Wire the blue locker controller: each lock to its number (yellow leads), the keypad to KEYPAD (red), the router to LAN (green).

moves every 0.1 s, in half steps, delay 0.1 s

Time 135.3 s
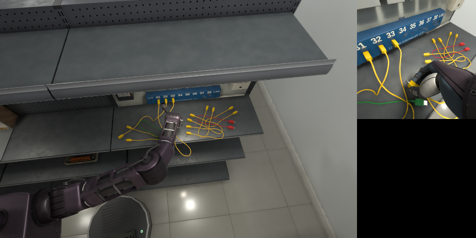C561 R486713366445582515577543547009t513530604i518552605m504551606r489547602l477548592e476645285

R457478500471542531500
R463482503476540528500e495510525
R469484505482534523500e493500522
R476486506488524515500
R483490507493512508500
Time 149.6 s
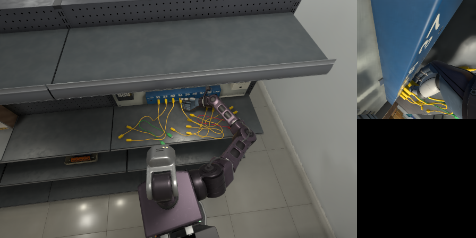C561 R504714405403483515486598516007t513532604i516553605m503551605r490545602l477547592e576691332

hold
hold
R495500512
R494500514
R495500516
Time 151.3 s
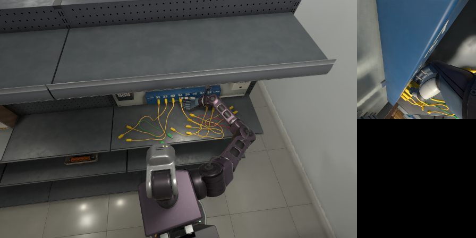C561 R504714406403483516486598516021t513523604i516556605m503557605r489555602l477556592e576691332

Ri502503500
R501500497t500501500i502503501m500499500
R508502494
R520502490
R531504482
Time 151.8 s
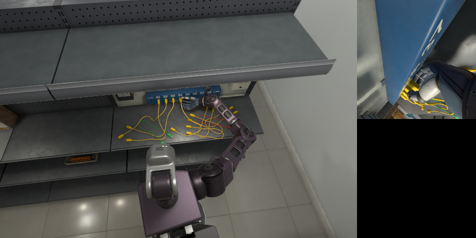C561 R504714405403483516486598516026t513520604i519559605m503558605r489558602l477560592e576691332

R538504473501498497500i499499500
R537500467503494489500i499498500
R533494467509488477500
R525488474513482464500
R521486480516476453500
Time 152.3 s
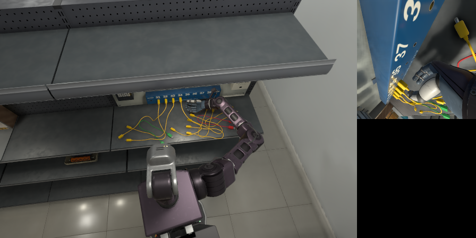C561 R514714399401493510495598520025t513520604i518558606m503558605r489558602l477560592e584685326

R519484484519474450500
R517484485519472450500
R515484485520472451500
R514484484522472450500
R515484481522470452500
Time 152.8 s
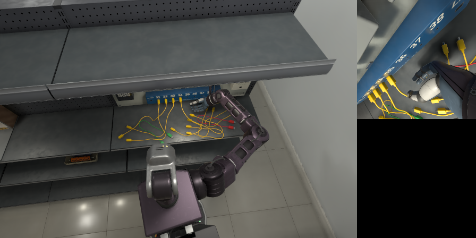C561 R519712395405531492526590536025t513520604i518558606m503558605r489558602l477560592e585679329

R515484481523470454500
R516486478526470455500e508470498
R517488476529470456500e512464494
R519488472531470459500
R520488469533472460500
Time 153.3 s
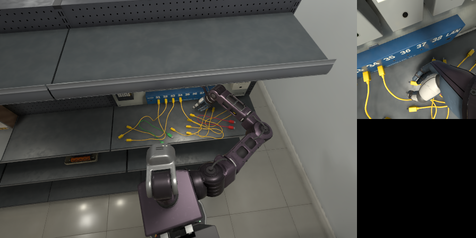C561 R524710390429568481545563563025t513520604i518558606m503558605r489558602l477560592e586672329

R521490467536474461500
R523492466537474463500
R524494463540476464500
R525494462541480465500
R524496463538484469500
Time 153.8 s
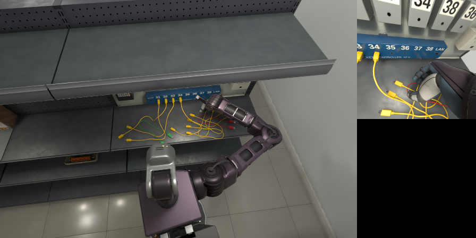C561 R532709382463593498541519589025t513520604i518558606m503558605r489558602l477560592e594667319

R519498467532488474500
R511498478520492483500
R507498487511496492500
hold
hold
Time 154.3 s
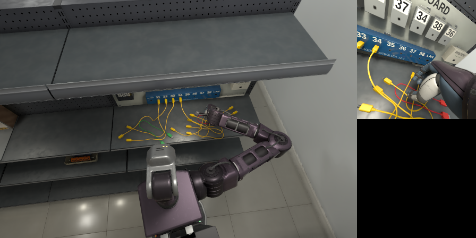C561 R537708376478596515535494593025t513520604i518558606m503558605r489558602l477560592e597665313

hold
B500502500
B501508500
B503517500
R492498497499498498500 B504527500
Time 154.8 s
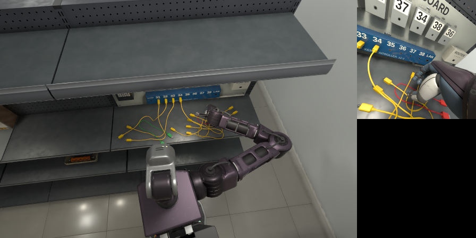C561 R535709376477596515535494593025t513520604i518558606m503558605r489558602l477560592e594665313

B506537500
B507545500
B508552500
B508558500
B509562500
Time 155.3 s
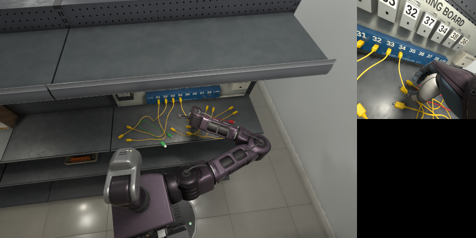C561 R513708373478596515534494594025t513520604i518558606m503558605r489558602l477560592e576665311

B510567500
B510569500
R496500500 B510570500
B511571500
B511570500
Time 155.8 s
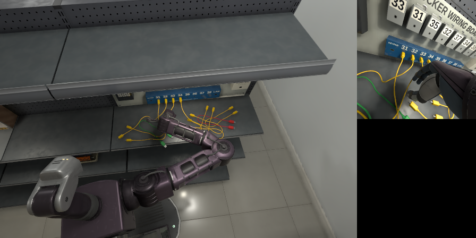C561 R473708367478596515534494594025t513520604i518558606m503558605r489558602l477560592e533665304

B510567500
B509563500
B509557500
B508551500
B507545500
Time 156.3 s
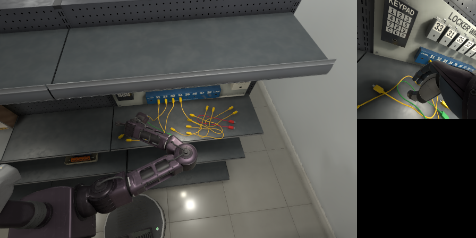C561 R443708364478596515534494594025t513520604i518558606m503558605r489558602l477560592e506665301

B505536500
B504528500
B502518500
B501509500
hold
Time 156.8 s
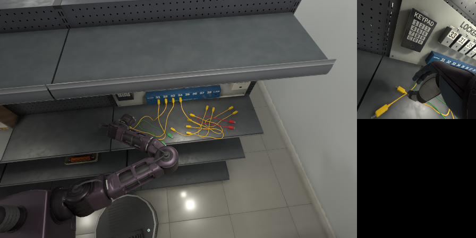C561 R427708361478596515535494594025t513520604i518558606m503558605r489558602l477560592e488665298

hold
hold
hold
hold
hold
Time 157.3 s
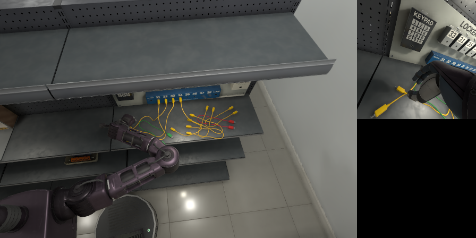C561 R427708361478596515534494594025t513520604i518558606m503558605r489558602l477560592e488665298

hold
hold
R499508503496498502500
R501516506491496505500
R504532512488494506500
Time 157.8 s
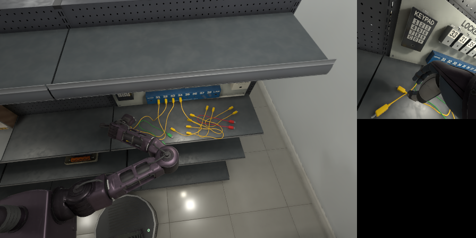C561 R428710362476596512533497594025t513520604i518558606m503558605r489558602l477560592e488665298

R507544517489496506500
R505546518498504501500
R500538513509510495500
R497528508514512493500
R496518505512508494500
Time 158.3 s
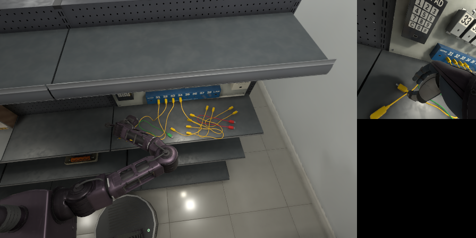C561 R429720366477596513537496593025t513520604i518558606m503558605r489558602l477560592e486669300

R496512502
R498508501502502499500
R497504499
hold
hold
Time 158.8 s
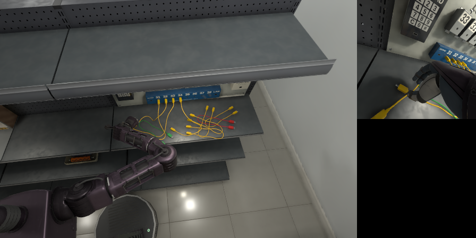C561 R429722366478596516538493592025t513520604i518558606m503558605r489558602l477560592e486670301

R497500499
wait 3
R492510502
R487520505
R484528508502498499500
R486528507
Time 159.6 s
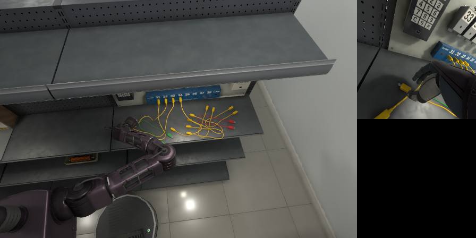C561 R427725367478596516538493592025t513520604i518558606m503558605r489558602l477560592e485671303

R486526507500498500500
R487524505
R490520503
R494514501
R496510500
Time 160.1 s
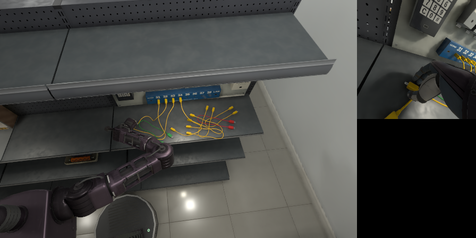C561 R425731369478596516537493593025t513520604i518558606m503558605r489558602l477560592e482676306

hold
hold
Rt500505500i500494500m500495500r500496500l500495500
hold
Ri500493500m500495500r500496500l500494499
Rt500504500i500493499m500495500r500496500l500494499
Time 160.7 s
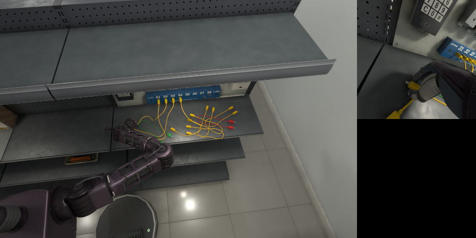C561 R424732369478596516537493593017t513524604i518553606m503554605r489555602l477555592e482676306

R497502499t500504500i500493499m500495500r500496500l500494500
Rt500504500i500494500m500495500r500496500
R497502499t500501500i499499500m500499500r500495500l501495500
Rt500508497i499496498m500499499r500493500
Rt501515495i499493496m500497498
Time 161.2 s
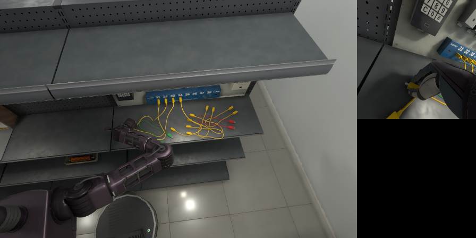C561 R424732369478596516537493593012t513525605i518549606m503550606r489549602l477547592e482676306

Rt502520493i499489496m500494498r500495500l500498500
Rr501498499
R498502496500500500500r501498499
Rm501495498
R497502499i500488496l500499500
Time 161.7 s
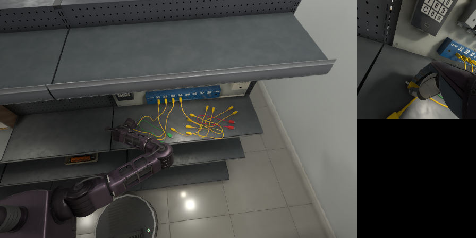C561 R424732369479596516537493593009t514528604i517549606m503549605r490545602l477545592e482676306

R497502499
hold
hold
hold
R497496499t501521492i499486495m500494498
R497490499t501522492
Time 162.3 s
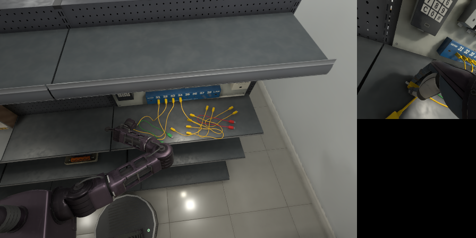C561 R425732369479596516537493593009t514528604i518549606m504549605r490545601l477544592e482676306

R497480499t501519493i499488495r500499500
R497472499t500516495i500489496m500495498l500499500
R497462499497502504500i500488496
R501452502495506507500
R505448502487516518500
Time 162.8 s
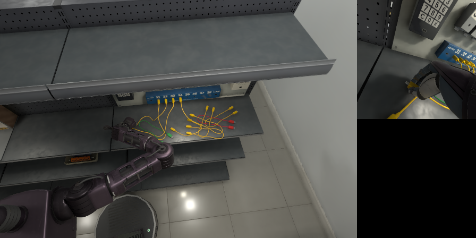C561 R424727369478596516537494592009t514528605i518549606m503549606r490546602l477543592e483674305

R506446503478526527500
R507454501473530534500
R506462499472530537500
R507470496472530537500
R505474493471530535500
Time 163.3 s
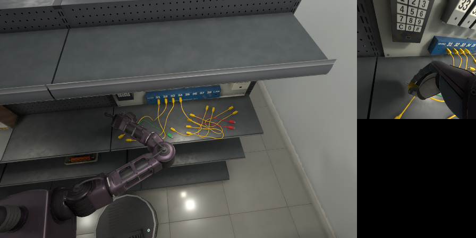C561 R426714369455589504555524580009t513527605i518549606m503549606r490546602l477543592e484669304

R505480488471530535500
R503482485468530534500
R504484482468530534500
R502486478468528534500
R500488475466528534500
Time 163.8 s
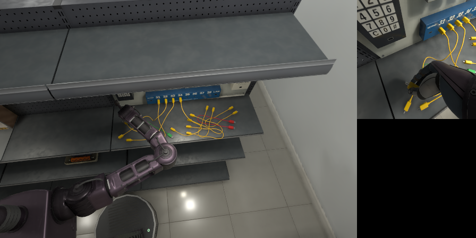C561 R427709366432574498560557556009t513527605i518549606m503549606r490546602l477543592e486667302

R499488471465528532500
R496492471469524527500
R497494472474520523500
R496496479481514515500
R497496486489508508500
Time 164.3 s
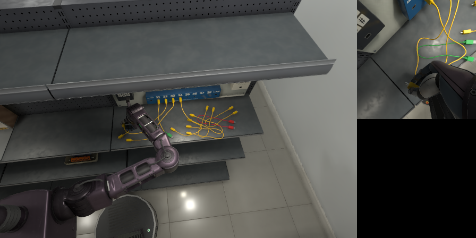C561 R426706360415553498551583523009t513527605i518549606m503549606r490546602l477543592e488665298

hold
hold
hold
hold
B499495500
B498486500
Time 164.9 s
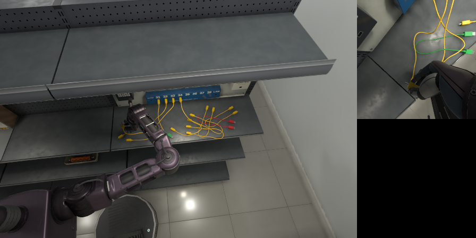C561 R426706358413549498548586517009t513527605i518549606m503549606r490546602l477543592e488664297

R501500497 B496475500
B495466500
R506502499 B494458500
B493452500
B492448500
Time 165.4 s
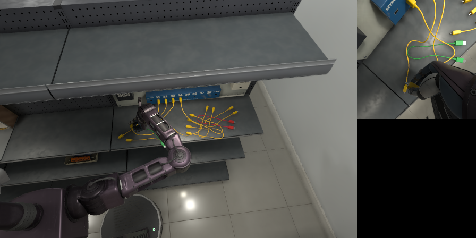C561 R443706360413549498548586517009t513527605i518549606m503549606r490546602l477543592e508664299

B491445500
B492445500
B492447500
B493451500
B493457500
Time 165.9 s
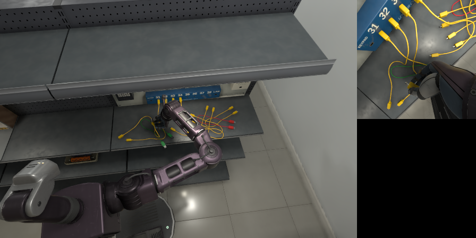C561 R471706364413549498548586517009t513527605i518549606m503549606r490546602l477543592e536664303

B495465499
B496473499
B497483500
hold
hold
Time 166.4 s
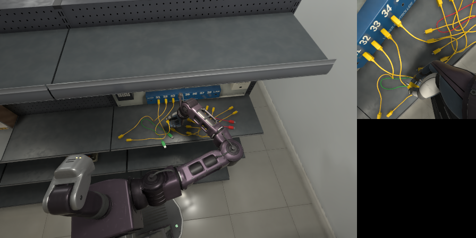C561 R486706366413549498548586517009t513527605i518549606m503549606r490546602l477543592e548664305

hold
hold
hold
hold
hold
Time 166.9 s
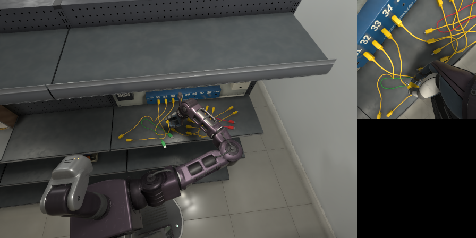C561 R485706366413549498548586517009t513527605i518549606m503549606r490546602l477543592e548664304

hold
hold
R491494505502498504500
R484486513506496511500
R469474523508490520500
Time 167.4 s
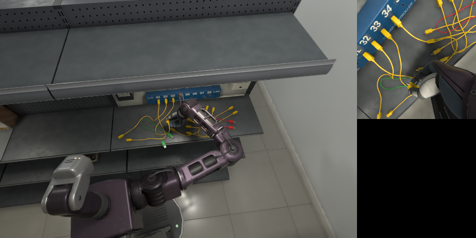C561 R485705366412548498547587518009t513527605i518549606m503549606r490546602l477543592e548664305

R453464531510488528500
R437454539505494536500
R428448544497502538500t501520493i499488496m501494498
R428448544486516534500t502522492i498486495r500498499
R431452540479526529500t502524491i498485494m501492497
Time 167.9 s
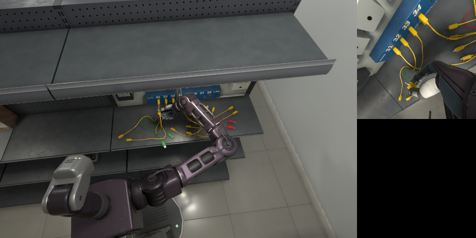C561 R471694376403523496521595522009t513527605i519549606m503549606r490546602l477543592e542669315

R442462532477530521500l500499500
R455470526481528515500
R472482519487520509500t501517494i500488496m500494498r500499500
R483488515491512505500
R489494510
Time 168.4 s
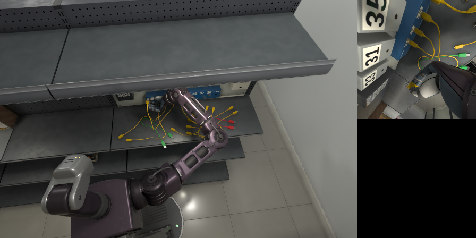C561 R460686383401509513510599503009t513528605i517549606m504549606r490545602l477542592e537671321

R493496508498502501500m500494497
hold
hold
R497500499
hold
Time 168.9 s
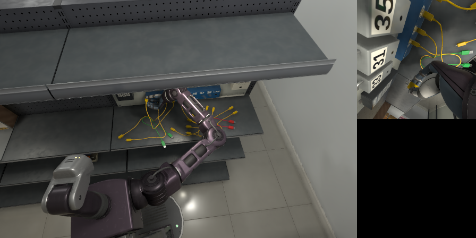C561 R459685386402509516509600501009t513528605i517549607m503549606r490545602l477542592e536671323

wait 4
R498498496
hold
R498498496
hold
hold
R496500513507500501500
R493500531514500502500
R493500538514500502500
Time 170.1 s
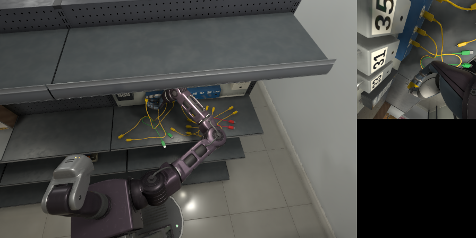C561 R459686386402508516509600502009t513528605i517549607m503549606r490545602l477542592e536672323

R494500537509500500500
R493498531506502499500
R495498525504502500500
R496500518
R497500511
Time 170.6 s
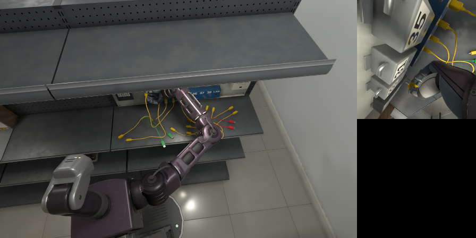C561 R458686395402506517508599510009t513528605i517549607m503549606r490545602l477542592e531673327

R497498506r500498499
R498498505
R497498504
R497498504
R497498504
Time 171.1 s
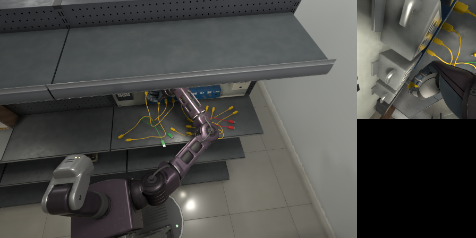C561 R458686398402506517508599510009t513528605i517549607m503549606r489545602l477542592e529674329

hold
R496498502
R497498504t502520493i500486495m501493497
Rt502519493i500487495
Rt502521492i499486494
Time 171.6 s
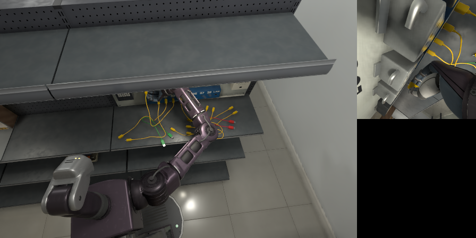C561 R457686399402506517508599510009t513528605i518549607m503549606r489545602l477542592e528674330

Rt502523491i498485494m500492497
Rt502524491i498484494
hold
R497498504t504533484i499479491m501489495r501497499
R497498506t505538479i499475488m501487494r501496498l500499500
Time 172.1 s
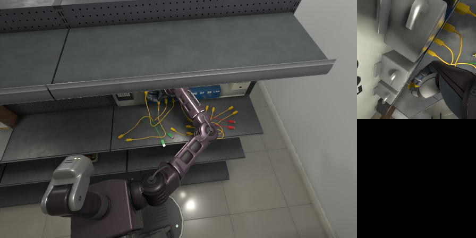C561 R457685399402506517508599510008t512528605i517549607m503549606r489545602l477542592e528674330

R497498511t506538478
R496498513t506538478
R496498513i498474488
hold
hold
